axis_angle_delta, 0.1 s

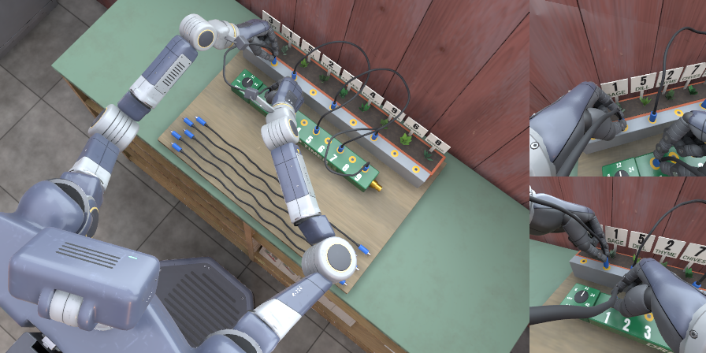R 643 152 90, 7 55 -84, 100 1 9, 0, tips 15 36 125, 17 54 126, 6 44 69, -10 40 62, -21 40 56. L 714 208 120, 11 -52 -84, -99 -8 -8, 0, tips 16 -38 124, 17 -55 126, 7 -44 72, -10 -40 63, -21 -39 57. Base. Camera 170 -211 1363, 21 17 -96, 64 -77 1

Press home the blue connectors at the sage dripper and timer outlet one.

right position: 0.1 0.0 -0.1; thumb: 0.1 1.1 -0.3; index: 0.1 -1.1 -0.4; middle: 0.0 0.0 -0.3; ring: 0.0 0.0 -0.2; little: 0.0 0.0 -0.1
left position: 0.0 -0.1 0.0; thumb: 0.1 -1.1 -0.4; index: 0.1 1.2 -0.5; middle: 0.0 0.0 -0.3; ring: 0.0 0.0 -0.3; little: 0.1 -0.1 -0.2
